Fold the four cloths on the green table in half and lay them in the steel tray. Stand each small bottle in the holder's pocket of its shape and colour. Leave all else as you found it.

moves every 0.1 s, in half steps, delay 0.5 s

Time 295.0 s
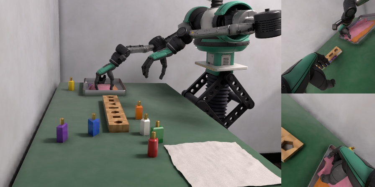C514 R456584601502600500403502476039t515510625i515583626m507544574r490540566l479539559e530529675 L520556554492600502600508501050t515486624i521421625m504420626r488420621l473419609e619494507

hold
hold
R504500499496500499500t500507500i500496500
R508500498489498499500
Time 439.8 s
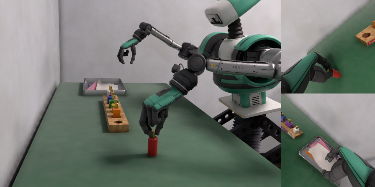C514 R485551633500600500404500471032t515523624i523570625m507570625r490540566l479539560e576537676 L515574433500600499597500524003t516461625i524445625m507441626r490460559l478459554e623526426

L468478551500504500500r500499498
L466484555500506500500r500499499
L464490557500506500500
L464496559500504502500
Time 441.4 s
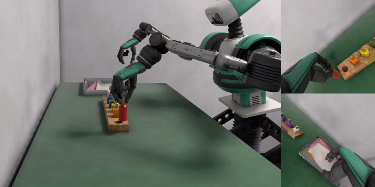C514 R485551633500600500404500471032t515523624i523570625m507570625r490540566l479539560e576537676 L490563474499600499599501512003t516461625i524446625m506442626r490458556l478459552e585527431

L500510502
hold
hold
hold
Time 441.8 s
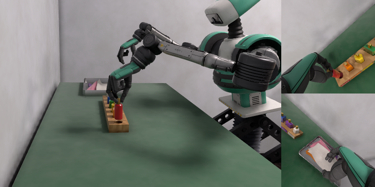C514 R485551633500600500404500471032t515523624i523570625m507570625r490540566l479539560e576537676 L486565480499600499599501510003t516461625i524446625m506442626r490458556l478459552e580528434

L504502500
L506506502500500502500
L504506502t499489497r500499499l500499499
L502502500500500502500
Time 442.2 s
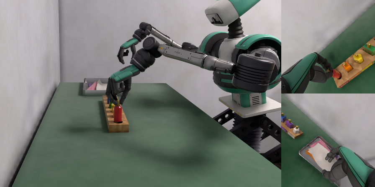C514 R485551633500600500404500471032t515523624i523570625m507570625r490540566l479539560e576537676 L486567481499600499599502510003t516461625i524446625m506442626r490458556l478459552e580529434

L500504500
L500508500
L500510500
L502512500
L502512500e502496498
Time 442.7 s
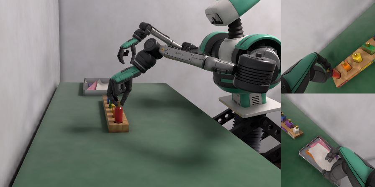C514 R485551633500600500404500471032t515523624i523570625m507570625r490540566l479539560e576537676 L487568481498600498599502510003t516461625i524446625m506442626r490457556l478458551e581529434

L500512500
L500510500
L500510500
L500508500
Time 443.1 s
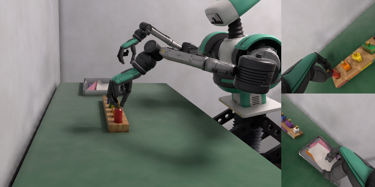C514 R485551633500600500404500471032t515523624i523570625m507570625r490540566l479539560e576537676 L487570481497600499599503510003t515461625i524446625m506442626r490457556l478458551e581530433

hold
Lt499490497i499502499m500507497
Lt499492497i500502499r500500501l501501501
Rt500497500i500503500m500503500 Lt499494498i500501499m500505498
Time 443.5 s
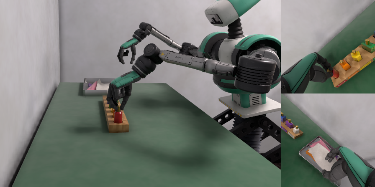C514 R485551633500600500404500471032t515523624i523570625m507570625r490540566l479539560e576537676 L487573481497600499599503510003t515461625i524446625m506442626r490457556l478458551e581530433

Rt500491500i500509500m500509500 Lt500498499i500501500m500502499r500501500l500500501
Rt500486500i500513500m500514500 Lt500501500i500499500m500499500r500500499l499499499
Rt500483500i500516500m500516500 Lm500499500
Rt500482500i500517500m500517500 Lt500501500i500498500m500498500
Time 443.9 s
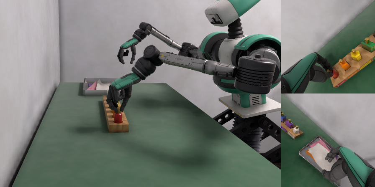C514 R485551633500600500404500471032t515523624i523570625m507570625r490540566l479539560e576537676 L487574481497600499599503510003t515461625i523446625m506442626r490457556l478458551e581530433

Rt500482500i500518500m500517500 Lt500502500i500497500m500498500
Rt500483499i500513500m500517500 Lt500507499i500494500m500495499r500500502l501500501
Ri500507499 Lt500511499i500489500m500490499r500501504l502503503
Ri500504499 Lt500514499i500485500m500486499l501503506
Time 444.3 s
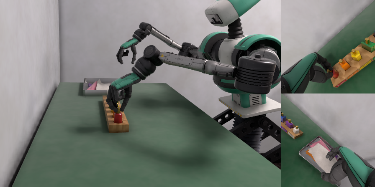C514 R485551633500600500404500471054t515513624i523581625m507582625r490540566l479539560e576537676 L487574481497600499599503510005t516463625i524445625m506440626r490457556l477458551e581530433

Lt500516500i500483500m500484500r500502506l501503505
Lt500517500i500483500m500483500r500500504l500501505
Lt500518500i500483500m500483500r500499503l501500504
Lt500518500i500483500m500482500r500500502l501500502
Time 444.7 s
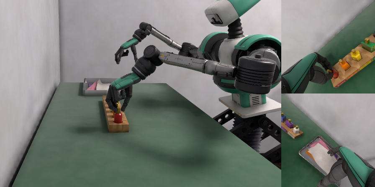C514 R485551633500600500404500471096t515491624i524603625m507603626r490540566l479539560e576537676 L487574481497600499599503510014t515467625i524440625m506436625r490457556l478458551e581530433

Lt500518500i500483500m500482500r500500502l500500501
Lt500517499i499486500m500486500
Lr500501501
Li500494499
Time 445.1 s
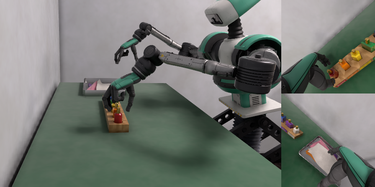C514 R485551633500600500404500471096t515488623i524605625m507606625r490540566l479539560e576537676 L487574481497600499599503510054t515486624i524420625m506416625r490459563l478461558e581530433

Lr500501501
hold
hold
hold
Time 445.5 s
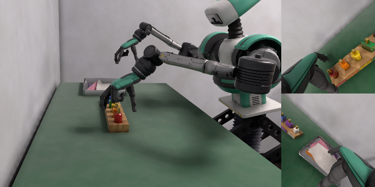C514 R485551633500600500404500471096t515488623i524605624m507606625r490540566l479539560e576537676 L487574481497600499599503510096t515509624i524398625m506395625r490458565l478461559e581530433

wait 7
L502498498
L502492498
L500484500
L500474502
L500466500
L504462498
L510462496
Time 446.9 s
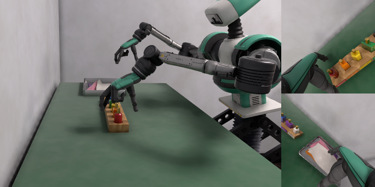C514 R485551633500600500404500471096t515488623i524605624m507606625r490540566l479539560e576537676 L487574481497600499599503510096t515512623i524396625m506394625r490460566l478461559e581530433

L516460493500498498500
L522460489
L531460485502496498500
L537460481502496496500
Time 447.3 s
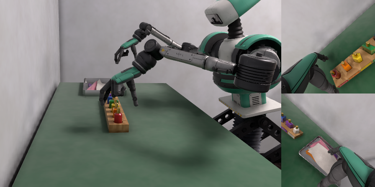C514 R485551633500600500404500471096t515488623i524605624m507606625r490540566l479539560e576537676 L487568481497600498599503510096t515512623i524396625m506394625r490460566l478461559e581529433

L543464478500496496500
L545466476500496498500
L547474476500496498500
L549478474500496498500
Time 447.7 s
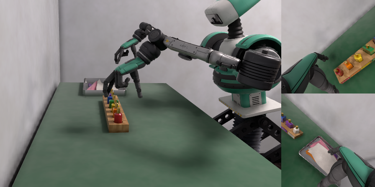C514 R485551633500600500404500471096t515488623i524605624m507606625r490540566l479539560e576537676 L491559479498600499599502511096t515512623i524396625m506394625r490460566l478461559e583527432

L551480472
L553482472500496500500
L553482472
L549482474500496500500
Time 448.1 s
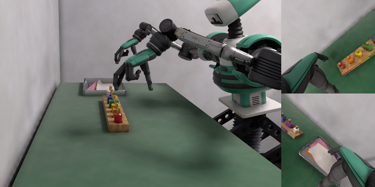C514 R485551633500600500404500471096t515488623i524605624m507606625r490540566l479539560e576537676 L500552475500600499599500514096t515512623i524396625m506394625r490460566l478461559e590525430

L541486478
L529490483
L516494491
hold
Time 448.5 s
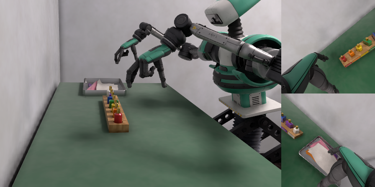C514 R485551633500600500404500471096t515488623i524605624m507606625r490540566l479539560e576537676 L511548469500600499599500517096t515512623i524396625m506394625r490460566l478461559e601524427

hold
hold
hold
hold
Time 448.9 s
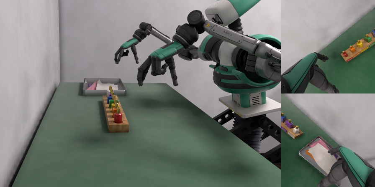C514 R485551633500600500404500471096t515488623i524605624m507606625r490540566l479539560e576537676 L519545465499600499598501518096t515512623i524396625m506394625r490460566l478461559e611524426

hold
hold
hold
hold
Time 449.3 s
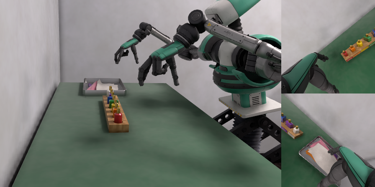C514 R485551633500600500404500471096t515488623i524605624m507606625r490540566l479539560e576537676 L519545464500600499598500518096t515512623i524396625m506394625r490460566l478461559e612524426

hold
hold
hold
hold
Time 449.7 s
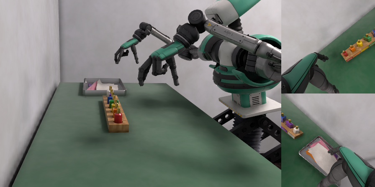C514 R485551633500600500404500471096t515488623i524605624m507606625r490540566l479539560e576537676 L519545464500600499598500518096t515512623i524396625m506394625r490460566l478461559e612524426

hold
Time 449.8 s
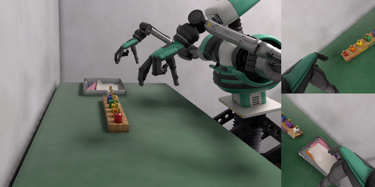C514 R485551633500600500404500471096t515488623i524605624m507606625r490540566l479539560e576537676 L519545464500600499598500518096t515512623i524396625m506394625r490460566l478461559e612524426

hold
hold
hold
hold
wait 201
done
